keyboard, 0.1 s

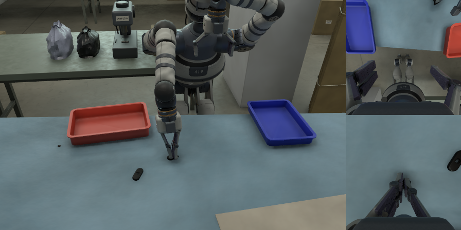R 0 695 760, 11 96 -24, -98 7 -19, 3. L 155 441 1040, 0 100 0, -99 0 -11, 120. Camera 722, 0 57 82, 100 0 0

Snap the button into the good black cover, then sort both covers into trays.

R> z4
